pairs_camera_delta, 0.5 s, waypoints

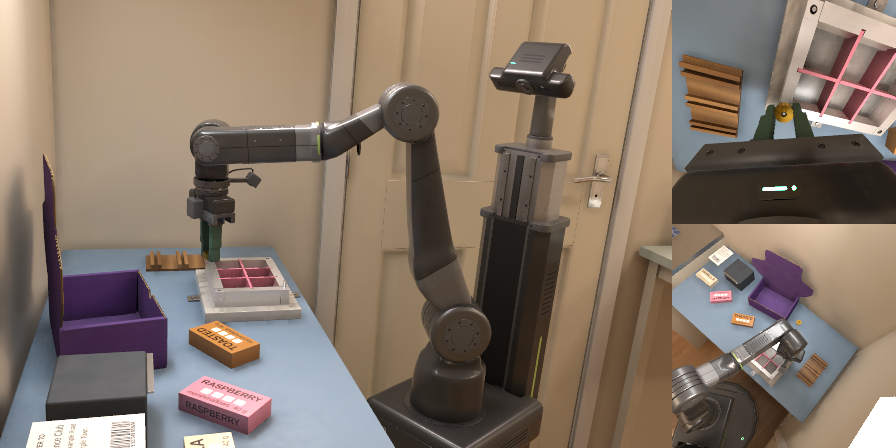R -248 57 1331, -7 96 26, 59 25 -77, 24. Base. Camera 487, 7 -96 -26

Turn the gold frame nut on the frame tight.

position x=+0 y=+0 z=+1 rotation rx=-1.4 ry=+18.6 rz=+5.0 grip=+12 | base forward=+0 left=+0 turn_left=+0.0
